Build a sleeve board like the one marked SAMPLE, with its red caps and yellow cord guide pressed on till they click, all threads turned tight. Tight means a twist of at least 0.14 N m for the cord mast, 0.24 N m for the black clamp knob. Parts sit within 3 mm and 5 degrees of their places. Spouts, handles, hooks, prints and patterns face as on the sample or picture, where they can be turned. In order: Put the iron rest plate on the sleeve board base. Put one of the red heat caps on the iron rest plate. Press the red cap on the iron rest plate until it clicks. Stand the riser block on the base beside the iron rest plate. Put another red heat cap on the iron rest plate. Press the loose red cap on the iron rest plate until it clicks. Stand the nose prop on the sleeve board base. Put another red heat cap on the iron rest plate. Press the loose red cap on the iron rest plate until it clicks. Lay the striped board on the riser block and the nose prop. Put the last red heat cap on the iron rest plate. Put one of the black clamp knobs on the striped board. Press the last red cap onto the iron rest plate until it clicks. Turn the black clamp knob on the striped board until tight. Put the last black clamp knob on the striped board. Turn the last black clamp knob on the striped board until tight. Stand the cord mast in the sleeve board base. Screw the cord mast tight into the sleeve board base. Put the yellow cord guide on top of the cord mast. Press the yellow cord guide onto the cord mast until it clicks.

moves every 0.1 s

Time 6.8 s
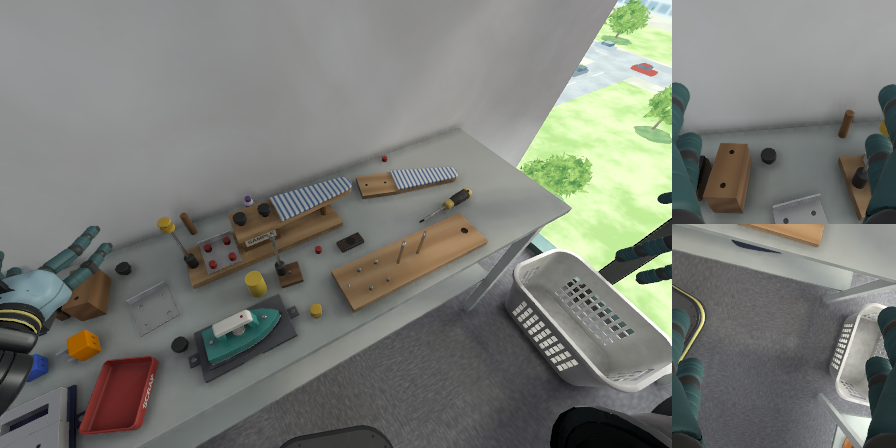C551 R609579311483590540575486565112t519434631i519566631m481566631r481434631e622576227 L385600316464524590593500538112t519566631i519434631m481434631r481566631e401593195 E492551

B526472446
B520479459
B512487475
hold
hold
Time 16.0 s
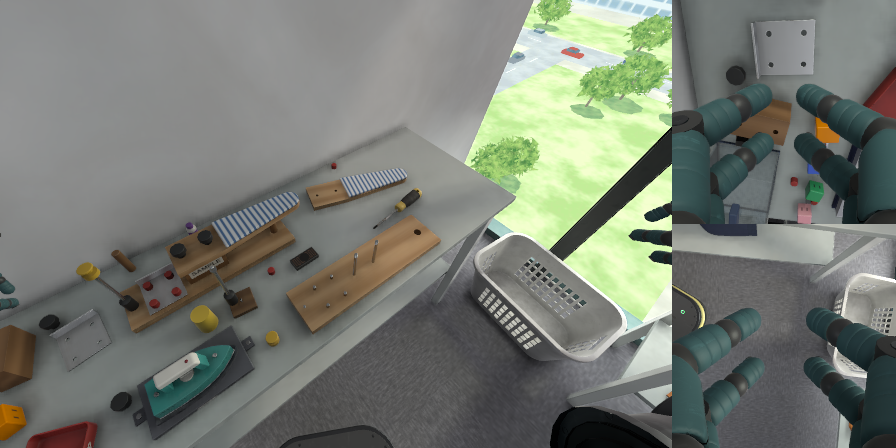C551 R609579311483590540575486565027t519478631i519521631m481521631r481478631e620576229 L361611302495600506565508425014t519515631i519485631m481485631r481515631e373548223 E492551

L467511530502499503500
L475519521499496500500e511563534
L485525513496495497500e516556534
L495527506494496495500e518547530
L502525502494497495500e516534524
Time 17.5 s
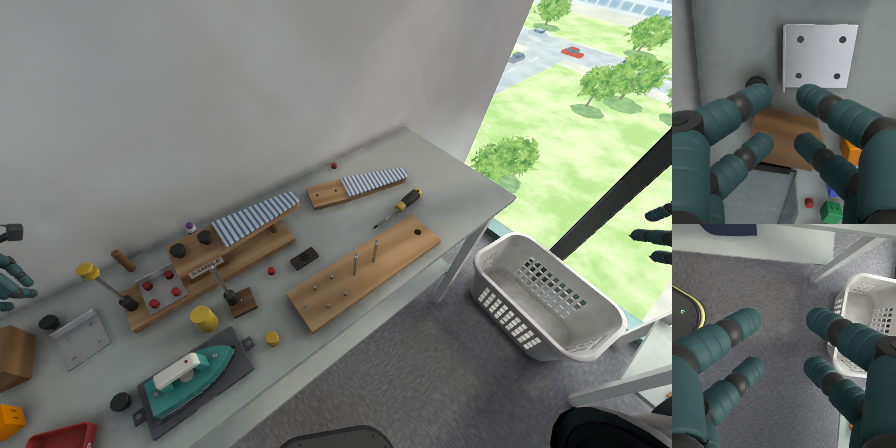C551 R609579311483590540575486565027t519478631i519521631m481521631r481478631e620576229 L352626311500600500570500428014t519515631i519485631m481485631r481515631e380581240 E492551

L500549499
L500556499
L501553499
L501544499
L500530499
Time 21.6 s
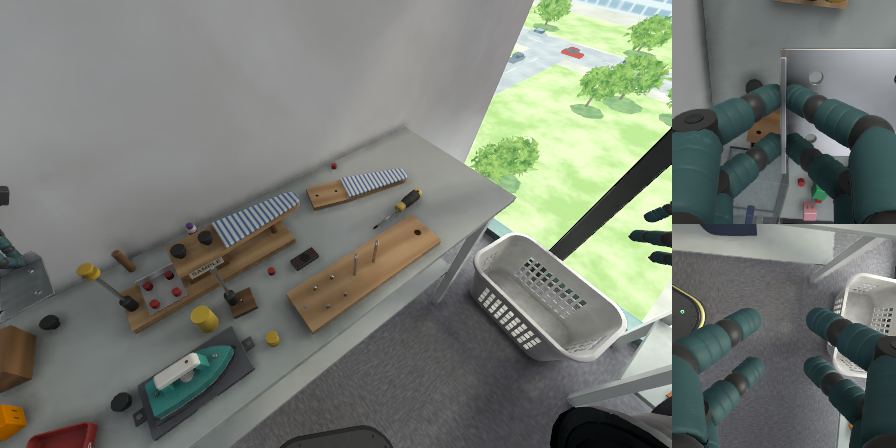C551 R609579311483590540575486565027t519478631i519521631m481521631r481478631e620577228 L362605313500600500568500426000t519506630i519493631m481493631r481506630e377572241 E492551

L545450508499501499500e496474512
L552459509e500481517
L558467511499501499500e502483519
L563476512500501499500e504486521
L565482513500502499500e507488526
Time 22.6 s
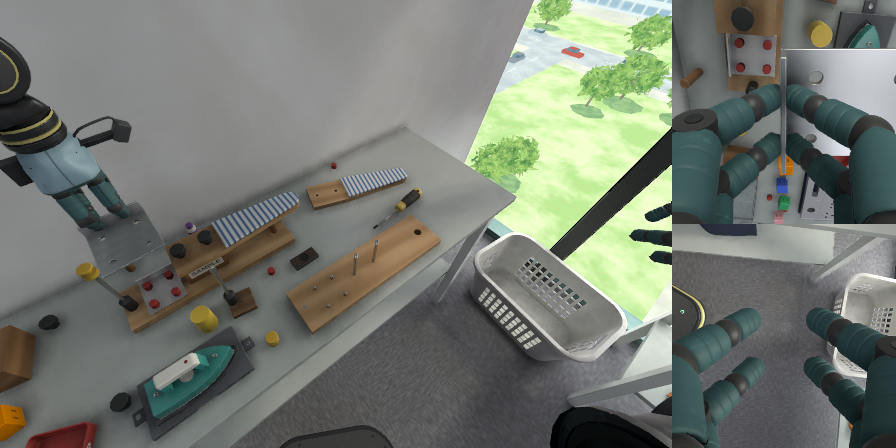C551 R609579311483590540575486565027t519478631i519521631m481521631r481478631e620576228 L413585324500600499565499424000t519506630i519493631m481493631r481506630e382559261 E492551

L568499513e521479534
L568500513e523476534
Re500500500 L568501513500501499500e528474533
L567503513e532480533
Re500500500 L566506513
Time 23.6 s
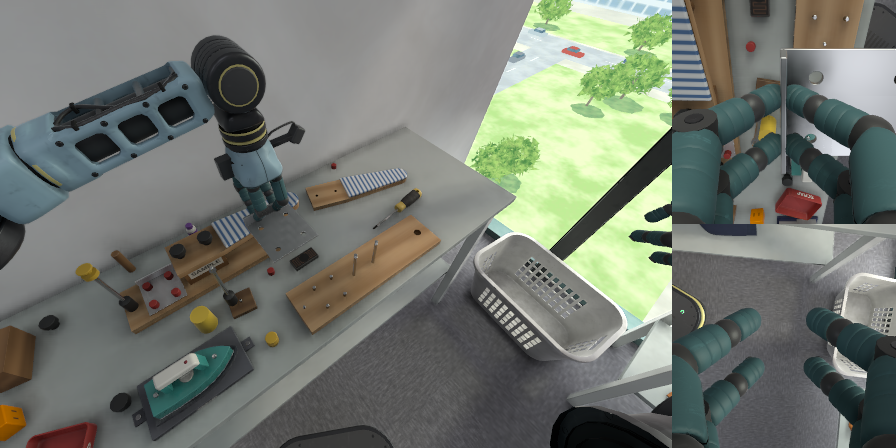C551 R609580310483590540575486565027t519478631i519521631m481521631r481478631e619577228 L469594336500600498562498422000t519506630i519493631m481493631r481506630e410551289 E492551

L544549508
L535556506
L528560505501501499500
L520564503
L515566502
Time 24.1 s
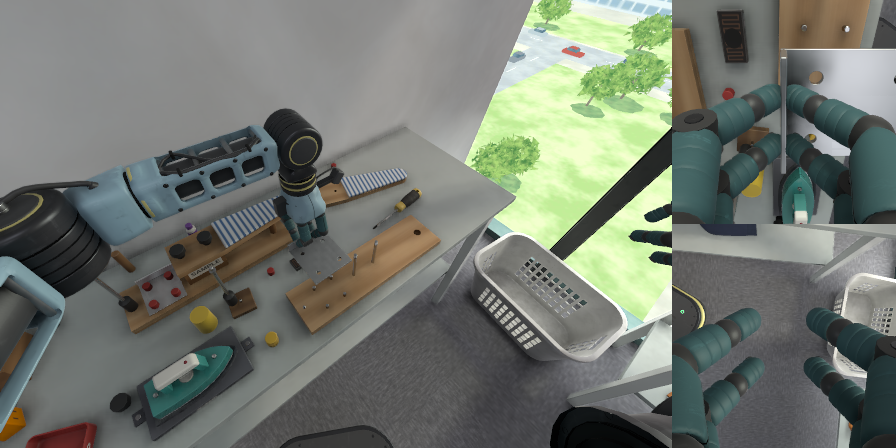C551 R609579310483590540575486565027t519478631i519521631m481521631r481478631e619577228 L485621339501600497561498421000t519506630i519493631m481493631r481506630e424562293 E492551

L511566501501501499500
L508565501
L505559500
L502550500501501500500
L501535499
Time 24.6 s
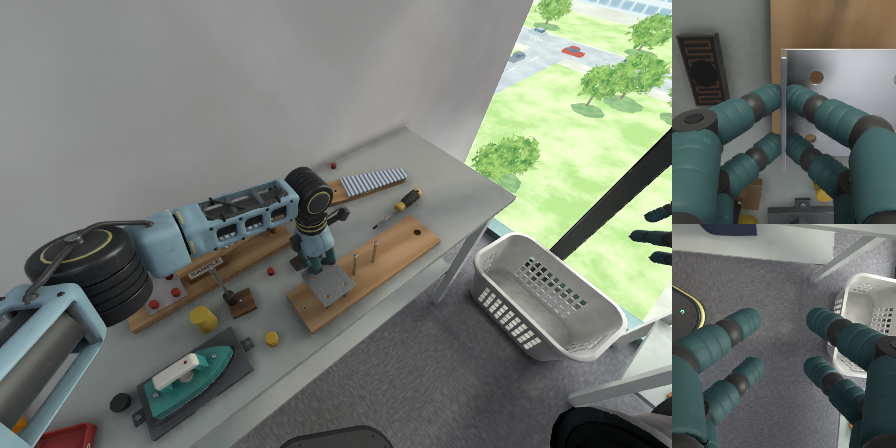C551 R609579310483590540575486565027t519478631i519521631m481521631r481478631e619577228 L488645340501600497560497420000t519506630i519493631m481493631r481506630e431574291 E492551

L500522499
L499510499
Lt500475484m500539466r500462467
hold
hold
hold
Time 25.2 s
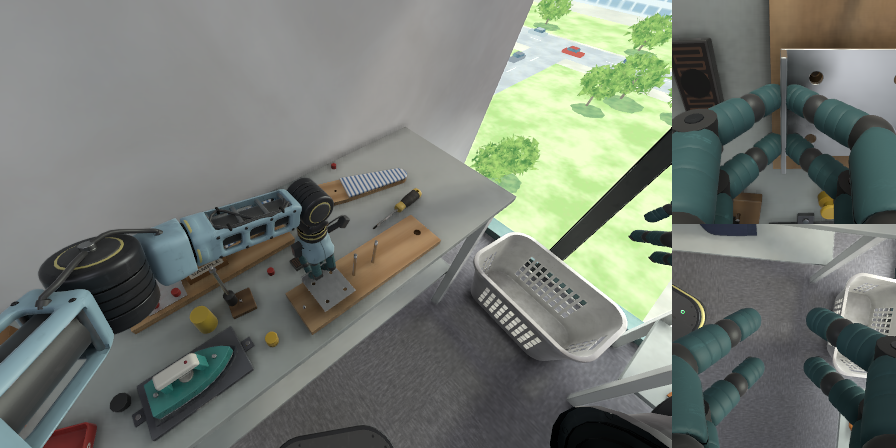C551 R609579310483590540575486565027t519478631i519521631m481521631r481478631e619577228 L488651340501600498560498420000t519506630i519493631m481493630r481506630e433577290 E492551

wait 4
L499500498
L499502497501501500500
L499504497502501501500
L500505497
L500506498
L500506499
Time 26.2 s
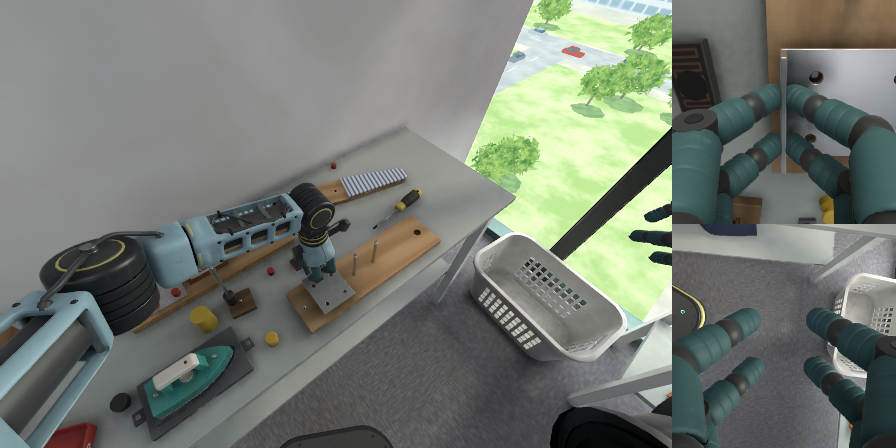C551 R609579310483590540575486565027t519478631i519521631m481521631r481478631e619577228 L488652339500600500559500419000t519506630i519493631m481493630r481506630e433578290 E492551

L499506499
L499505499
L499506498
L499506499t500476485i500539465
L499505499
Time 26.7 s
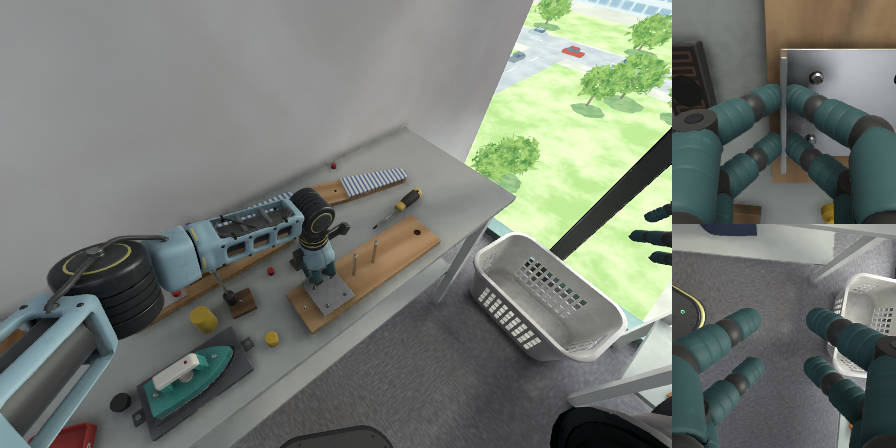C551 R609579310483590540575486565027t519478631i519521631m481521631r481478631e619577228 L488656339500600500559500419000t519506630i519493631m481493630r481506630e434579289 E492551

hold
hold
hold
R498499499500500501500
R493500501500500504500
R483501505501500510500
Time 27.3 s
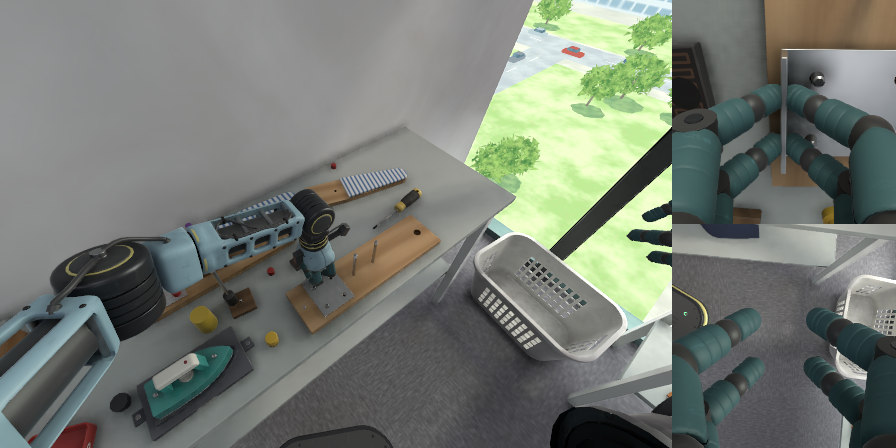C551 R608580311480590540575488565027t519478631i519521631m481521631r481478631e619577228 L488657339500600500559500419000t519506630i519493630m481493630r481506630e434580289 E492551

R469502510501500518500
R455501513501501527500e499504504
R442497515499503537500e499505504
R432490515495505547500e498507505
R426480515490506557500e498509507
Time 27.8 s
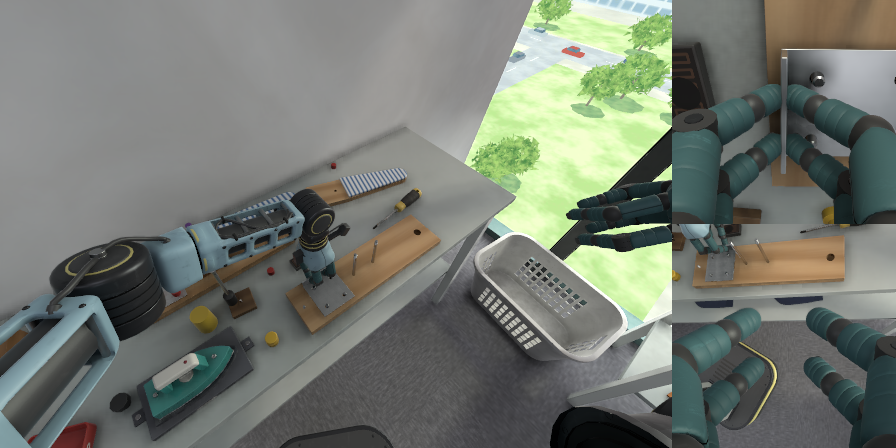C551 R585578317442571539574527561027t519478631i519521631m481521631r481478631e619579230 L488656339500600500559500419000t519506630i519493630m481493630r481506630e434580289 E492551

R425468514482508566500e497511509
R431456515472510574500e496513509
R443446518460510580500e495515510
R462444526448509585500e494515511
R483450537436506589500e493516511
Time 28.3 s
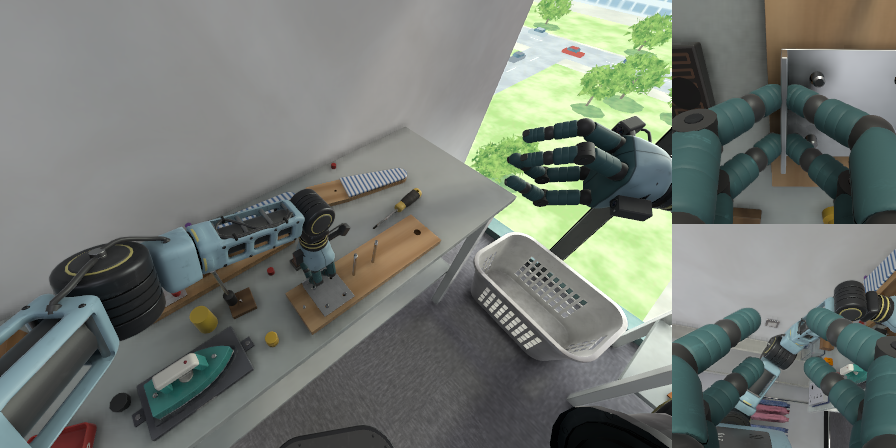C551 R558556326406495533500599514027t519478631i519522631m481522631r481478631e618583235 L488656339500600500559500419000t519506630i519493630m481493630r481506630e434580289 E492551

R503467551426502591500e492517511
R516485559420497590500e492516511
R521502561418491588500e493513511
R517522558418486585500e494511511
R506544552417482583500e495510511
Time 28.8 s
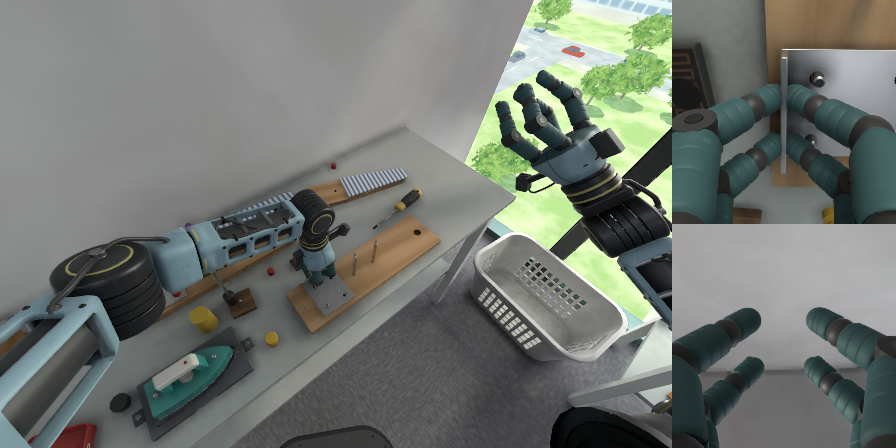C551 R564551349442451565424506436027t519478631i519522631m481522631r481478631e615589240 L488657339500600500559500419000t519506630i519493630m481493630r481506630e434580289 E492551

R490565543416479580500e495509511
R473577529417478576500
R458579512420477570500e497505513
R447574494423478564500e498503513
R439565478426477557500e500501513
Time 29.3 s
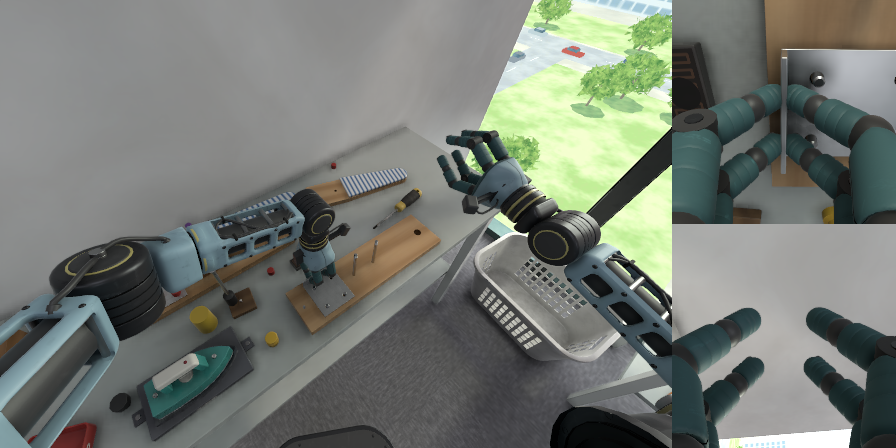C551 R551585361447499585515401508027t519478631i519522631m481522631r481478631e613592245 L488656339500600500559500419000t519506630i519493630m481493630r481506630e434580289 E492551

R436553465430478550500e500500513
R438540456435478542500e501498513
R443528451442479535500e501498512
R451518450449481529500e500498510
R460509454457483523500e499500508
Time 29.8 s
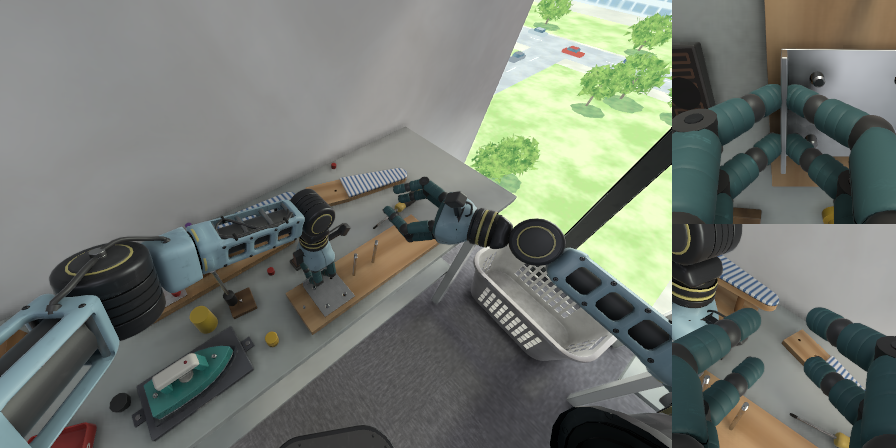C551 R526601342418524551542466584027t519478631i519522631m481522631r481478631e613592249 L488656339500600500559500419000t519506630i519493630m481493630r481506630e434580289 E492551

R469503461465486518500e499500507
R478500470474489513500e499501506
R487499480484492508500
R493499489
R497498495497498501500
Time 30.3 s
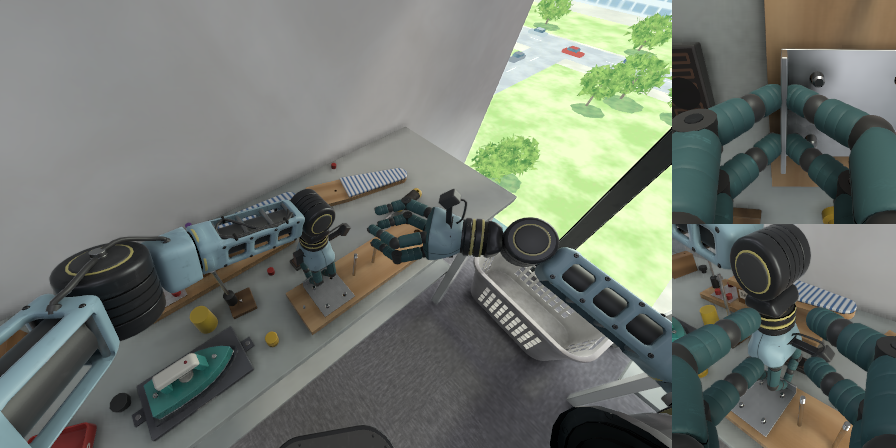C551 R519602332409524533533499594027t519478631i519522631m481522631r481478631e613592250 L488656339500600500559500419000t519506630i519493630m481493630r481506630e434580289 E492551

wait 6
R499499498
hold
hold
R499499498
hold
hold
Re495506499
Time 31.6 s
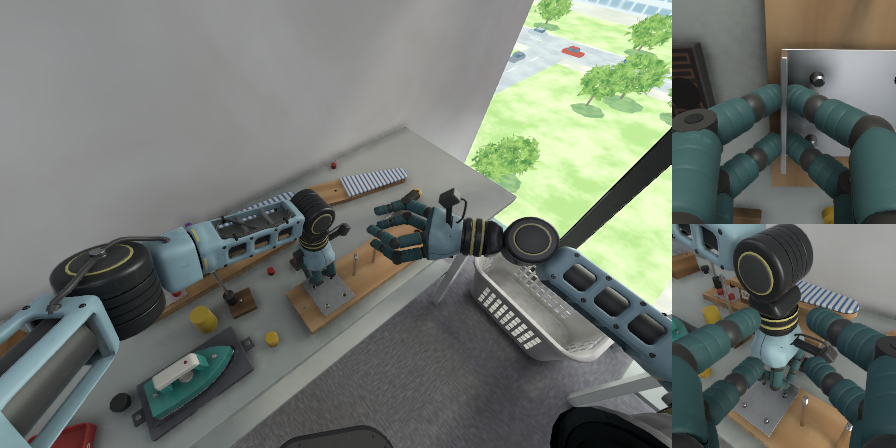C551 R519601331408524532533500594027t519478631i519522631m481522631r481478631e613592251 L488656339500600500559500419000t519506630i519493630m481493630r481506630e434580289 E492551

Re486518494
Re476529490
R498500498e468535488
Re464536489 Lt500476486m500539465r500461466
Re461534490
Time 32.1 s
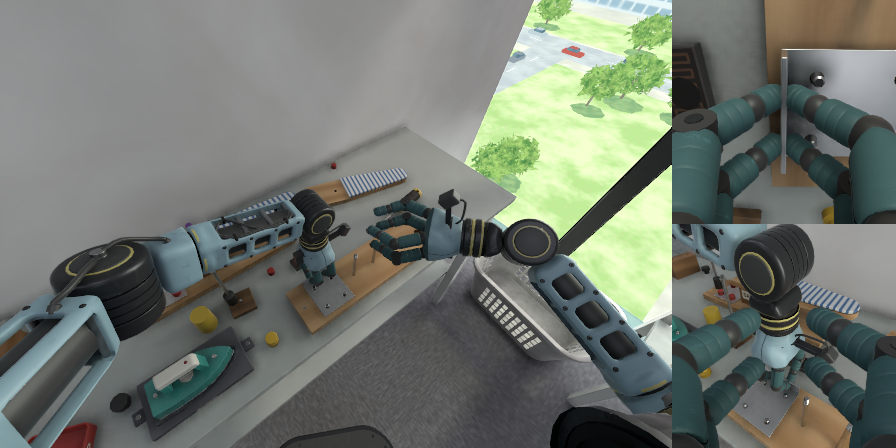C551 R519601331408524532533500594027t519478631i519522631m481522631r481478631e604603246 L488656339500600500559500419000t519506630i519494630m481494630r481506630e434580289 E492551

Re468525494
hold
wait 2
Lt500480489i500534474m500533474r500467474
L500498499t500492496i500515492m500515492r500486492
L499495499t500501500i500499500m500499500r500501500
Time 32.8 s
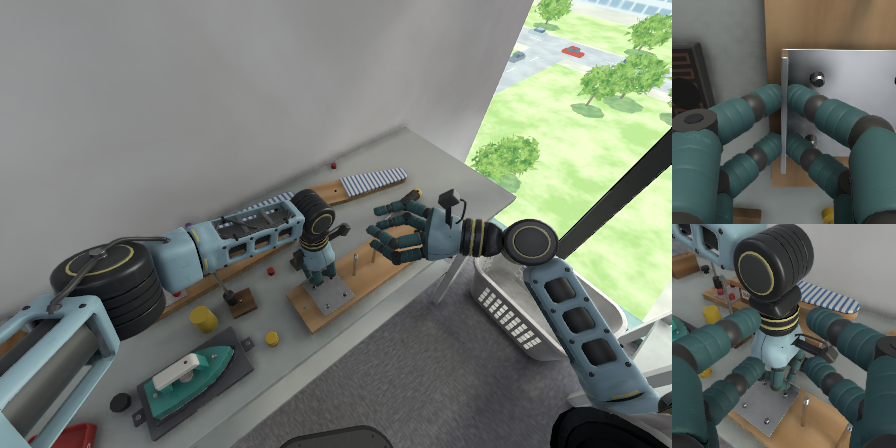C551 R519601331409524532533500594027t519478631i519522631m481522631r481478631e596609244 L488656339500600500559500419000t519507630i519493630m481493630r481507630e434580289 E492551

L499490499t500503500i500497500m500497500r500503500
L498482498501500499500t500503500i500496500m500496500r500503500
L496474498501501498500e486487504
L491463496502502496500
L485454494502502494500t500506500i500494500m500494500r500506500
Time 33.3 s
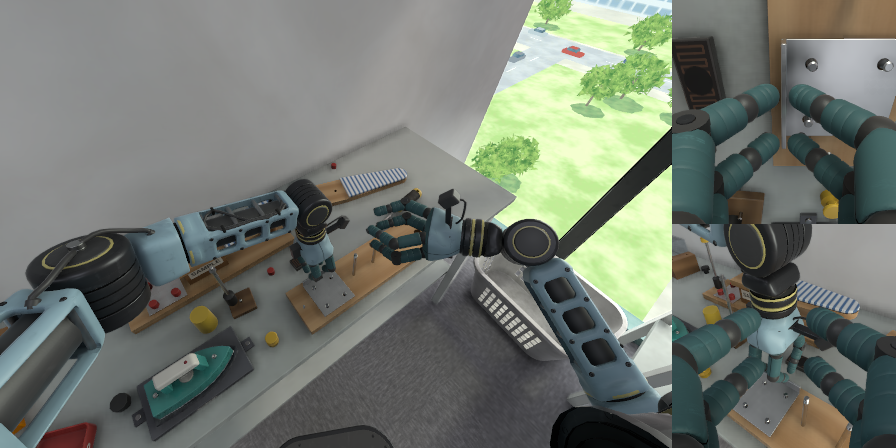C551 R519601331408524532533500594027t519478631i519522631m481522631r481478631e596609244 L488650339501600501559500419005t519511631i519489631m481489631r481510631e429576290 E492551

R496498501 L476447490503503490500t500518500i500482500m500482500r500518500
R492495504500501499500 L468444488504504487500t500529500i500471500m500471500r500529500
R482490511500504498500 L459445485506505484500t500524500i500475500m500475500
R471485517499507497500 L453449483507506482500e431486462
R458481519498512495500e484505537 L449455481507507480500r500508500e431488451
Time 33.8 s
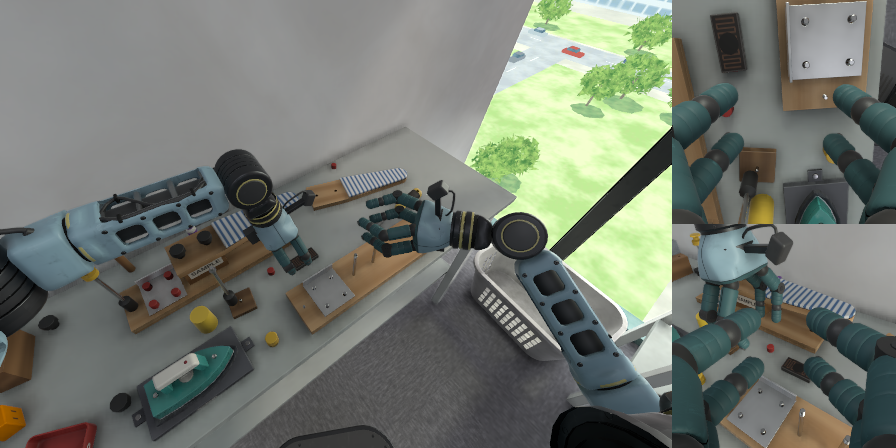C551 R514599335410526535537500593027t519478631i519522631m481522631r481478631e595609250 L474625334521597509553496415060t519539631i519462631m481462631r481537631e403569281 E492551

R450479517497516493500e472509540 L446460480508507479500
R446481511496519492500e458514536 L444466479509507479500
R447486505496521492500 L443471479510506479500
R449496500495522492500 L443476479510506479500
R451506497494522492500 L444480479510506479500
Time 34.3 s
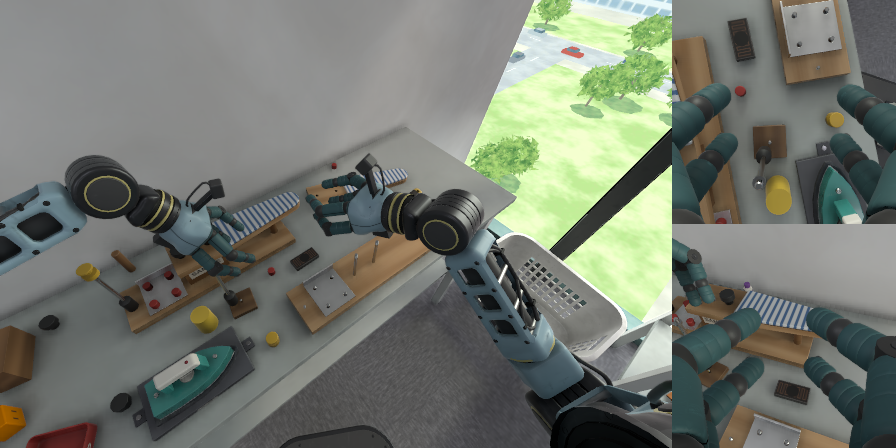C551 R495593340424537553557500582027t519478631i519522631m481522631r481478631e577615264 L454611327549586517543494410064t519540631i519460631m481460631r481541631e379564253 E492551

R453519496494522493500 L445485479511506479500
R455531496494521493500 L446488480511505479500
R459543496494519494500 L450491483511504480500
R463550497494516495500e460503483 L456494485511504482500
R469555499495514497500e470502484 L467497489509503487500
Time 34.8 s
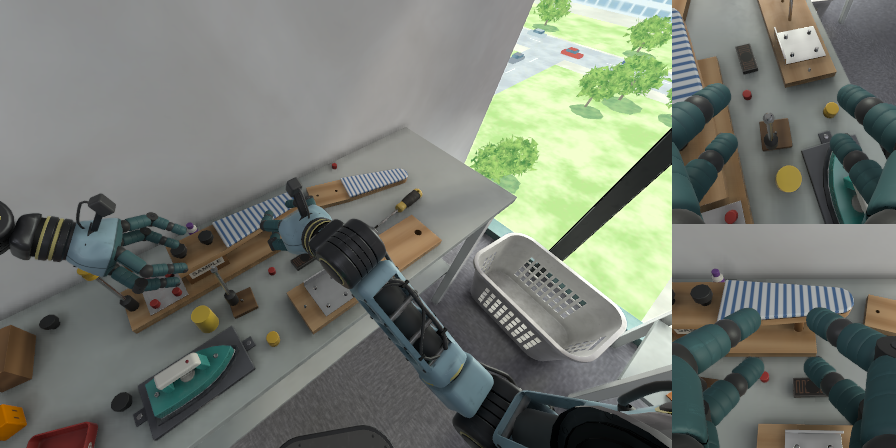C551 R474607340449550570581500559027t519478631i519522631m481522631r481478631e554619260 L430604318575561525534497406065t519540631i519460631m481460631r481541631e374558230 E492551

R473559501496511497500e475500487 L479498493506502491500
R477561503497509498500e479499489 L491499496
R480562504497508498500e480498492
R483562505497507499500e483497497
R484560505497505499500e488496508 L501499499
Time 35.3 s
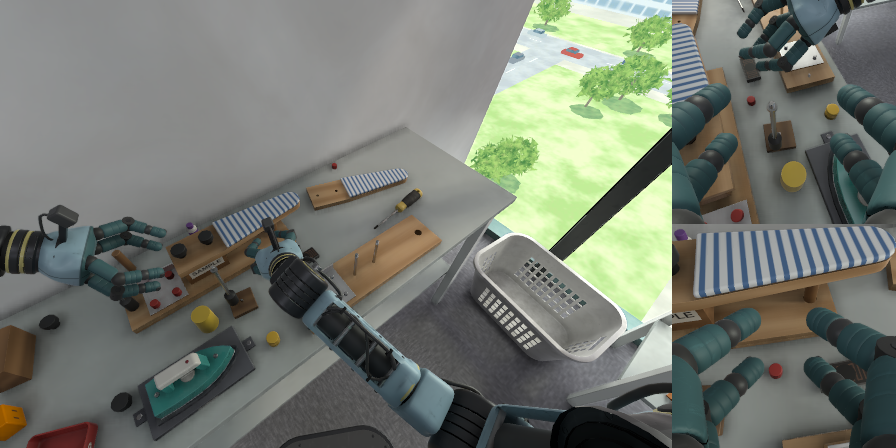C551 R464633343461555574588500547027t519478631i519522631m481522631r481478631e545618256 L425604316580553527532500405065t519540631i519460631m481460631r481541631e373556227 E492551

R487553505498504499500e493496515
R491544505e497495520
R496532504499502499500e498496515
R498520503
R500510501
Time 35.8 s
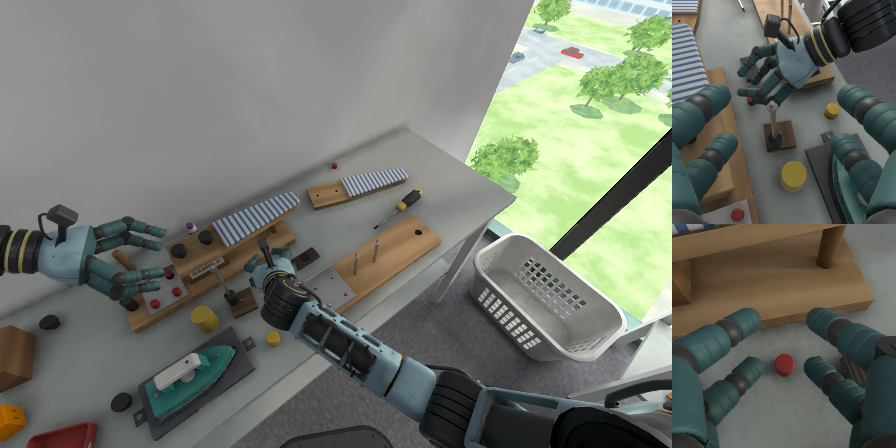C551 R459651345465557574590499543027t519478631i519522631m481522631r481478631e543616262 L425604316580553527532500405065t519540631i519460631m481460631r481541631e373556227 E492551

R500504499
hold
hold
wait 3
R502499500 L502499499
R503499500 L503499499
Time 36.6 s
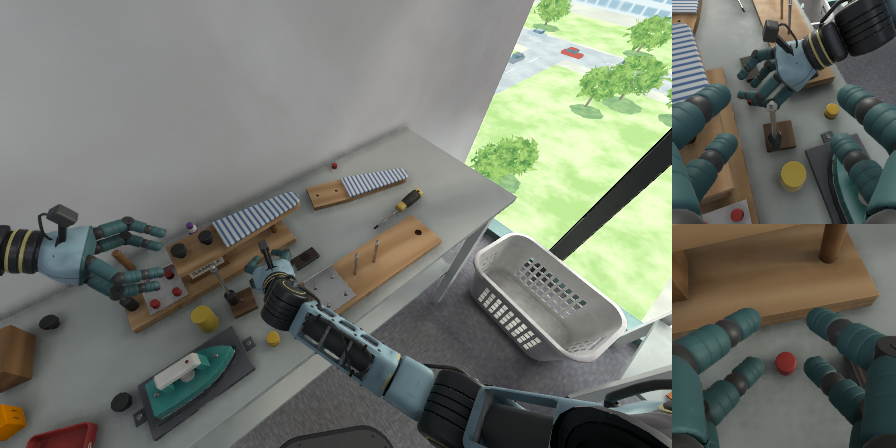C551 R459652345465557574590500543027t519478631i519522631m481522631r481478631e542616262 L425604316580553527532500405065t519540631i519460631m481460631r481541631e373556227 E492551

hold
hold
hold
hold
R499503502
R498507506e498496511
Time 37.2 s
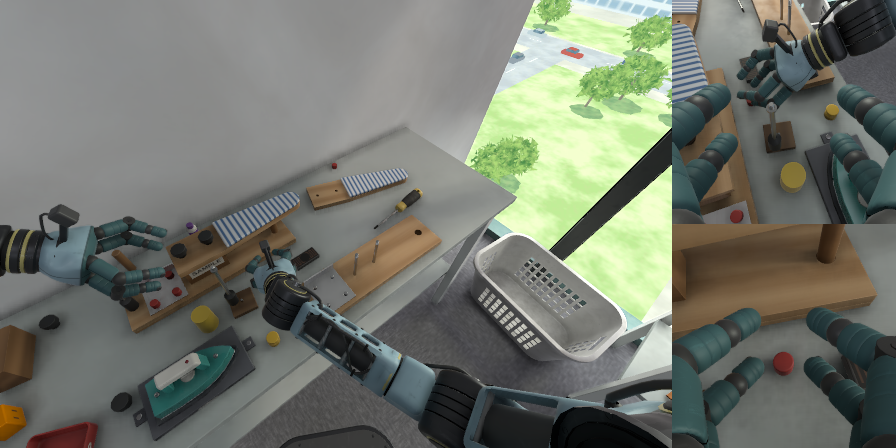C551 R459652345465557574590500543027t519478631i519522631m481522631r481478631e543616262 L425604316580553527532500405065t519540631i519460631m481460631r481541631e373556227 E492551

R497513508e498494517
R498517508e499493519
R499517505e498495513
R500513502t500505500i500495500m500495500r500505500e498497507
R501507499e499498505
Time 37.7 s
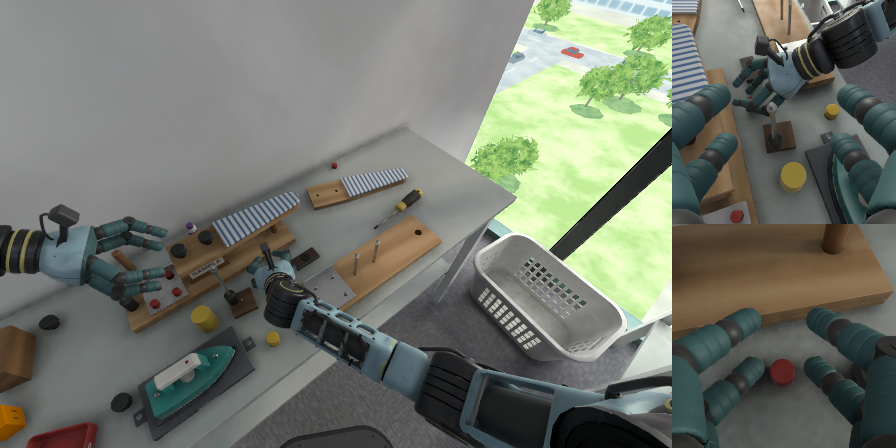C551 R458658348465557574590499543027t519478631i519522631m481522631r481478631e542614268 L425604316580553527532500405065t519540631i519460631m481460631r481541631e373556227 E492551

R501503499t500506500i500495500m500495500r500505500e501498505
R502502499t500506500i500495500m500495500r500505500e501498504
Rt500505500i500495500m500495500r500505500e500499503
Rt500506500i500495500m500495500r500506500
Rt500506500i500495500m500495500
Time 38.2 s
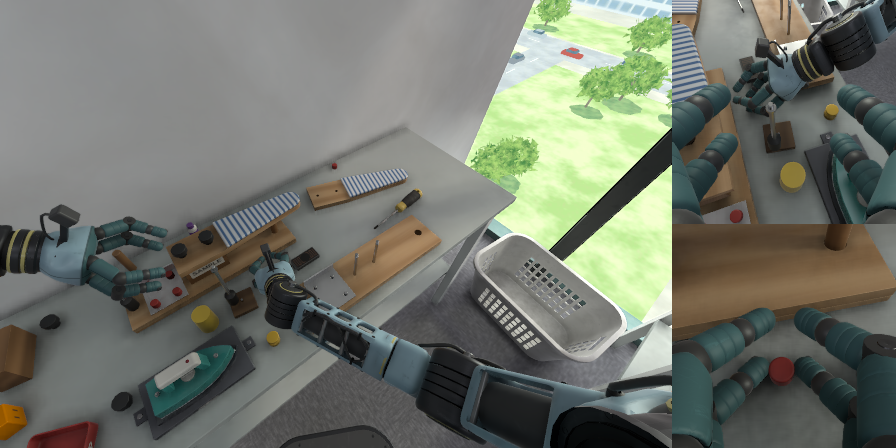C551 R457659348464557574590500543011t519487631i519514631m481514631r481482632e542614270 L425604316580553527532500405065t519540631i519460631m481460631r481541631e373556228 E492551

Rt500506500i500495500m500500499r500502499
Rt500506500i500495500m500500499
Ri500495500
R502500500i500495500
R502496500t500503498i500496498m500496499r500506498
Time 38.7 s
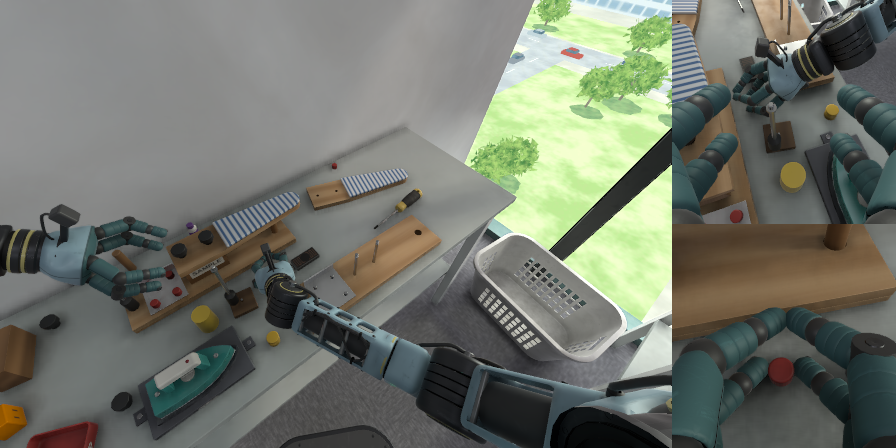C551 R457659348464557574590500543000t519494632i519508632m481514631r481481631e542614270 L425604316580553527532500405065t519540631i519460631m481460631r481541631e373557228 E492551

R503489500i500496497m500495498r500507498
R504480499i500496497
R509470497500501500500t500504499i500495498m500494499r500506499
R516463495500502500500
R529460494501504500500e526506496
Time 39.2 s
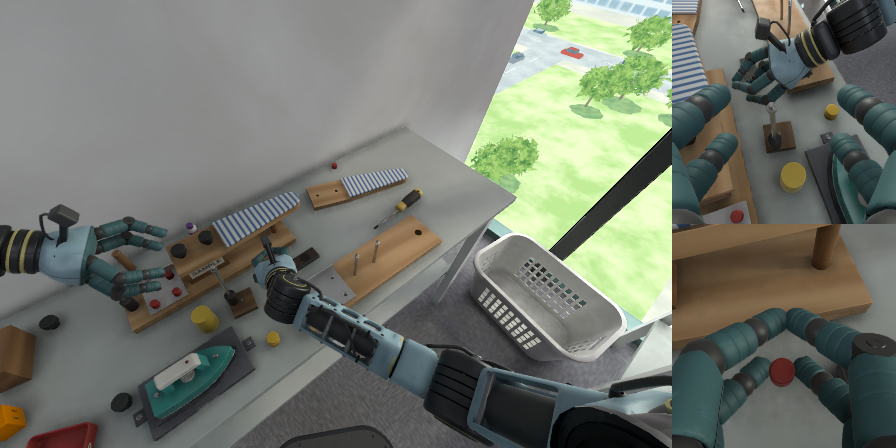C551 R460651348465558574591500542000t519495631i519508631m481514631r481484631e546615268 L425604316580553527532500405065t519540631i519460631m481460631r481541631e373556227 E492551

R541463492501505500500m500494498
R552473490501505500500
R558486488500506501500
R560500488500506500500t500503498i500495498r500506498e546504480
R557510488500506500500t500502498e544501479
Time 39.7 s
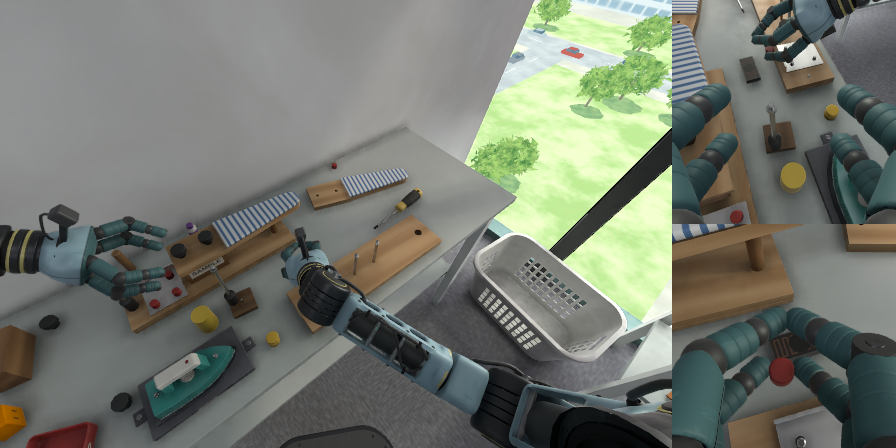C551 R479640344470557576593500536000t519496631i519508631m481513631r481483631e563618262 L425604316580553527532500405065t519540631i519460631m481460631r481541631e373556227 E492551

R549517490501505500500e537499482
R538519492501505500500i500496498
R525516495i500496498
R514511497
hold
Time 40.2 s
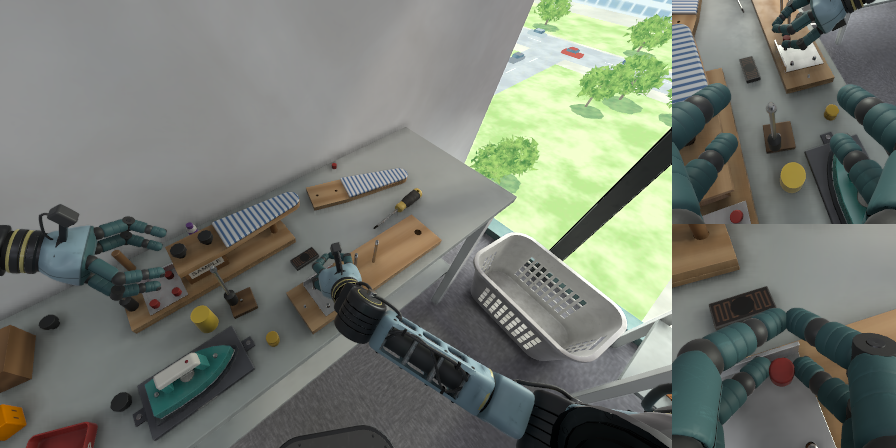C551 R496647341475557578595500530000t519495631i519508631m481513631r481483631e575618256 L425604316580553527532500405065t519540631i519460631m481460631r481541631e373556227 E492551

hold
R501500499
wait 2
R500502501t500502499
R499505502
R500508502i500497498
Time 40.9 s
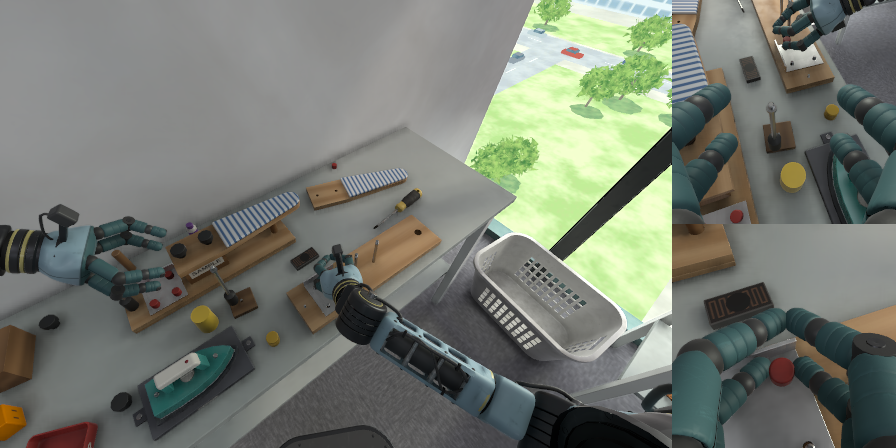C551 R497648341475557579595500530000t519495631i519508631m481513631r481483631e574618256 L425604316580553527532500405065t519540631i519460631m481460631r481541631e373556227 E492551

R501509500
R501508499
R501506499
R501504499
Ri500497499m500495498
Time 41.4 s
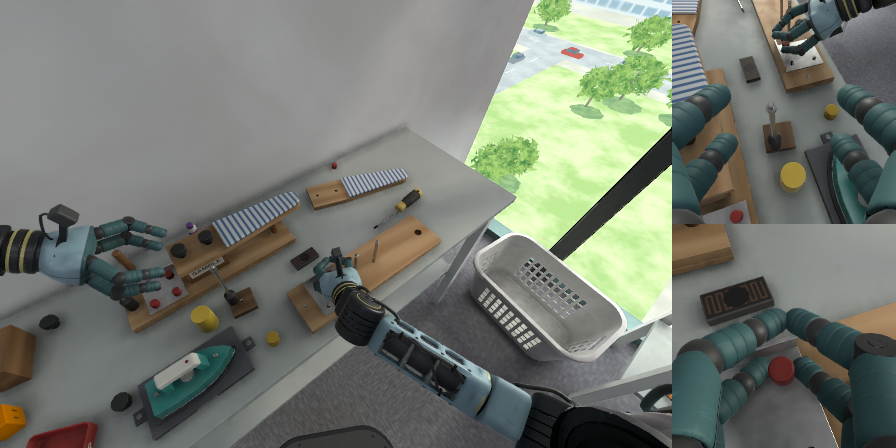C551 R496651342475556579595500530000t519495630i519508630m481513631r481484631e574618256 L425604316580553527532500405065t519540631i519460631m481460631r481541631e373556227 E492551

R501501499t500498500i500501500m500498499r500504499
R501499499t500490501i500508501m500503500r500500499
R501496498t500485501i500512501m500506500r500497500
R501493498m500506500
R501493498r500497500
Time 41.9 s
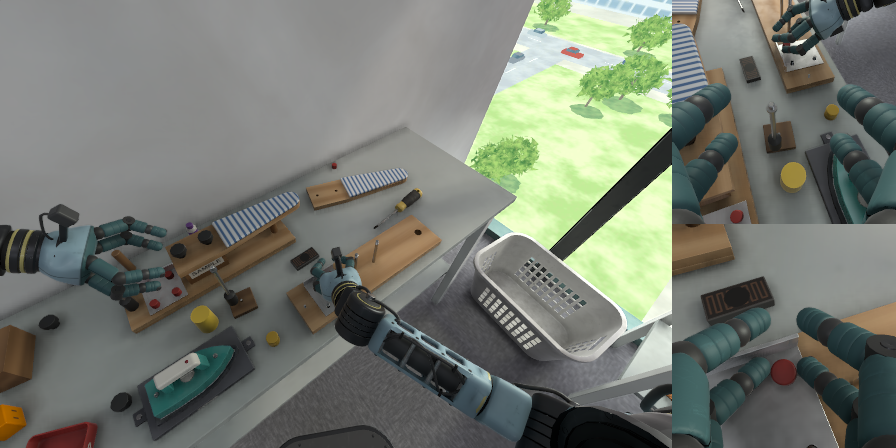C551 R496651341475557579595500530019t519482631i519517631m481518631r481482631e574618255 L425604316580553527532500405065t519540631i519460631m481460631r481541631e373556227 E492551

R501495499t500505500i500496500m500495500r500505500
Rt500505500i500495500m500495500r500505500
R501500499t500505500
Rt500506500i500495500m500495500r500505500
Rt500506500i500495500m500495500r500505500
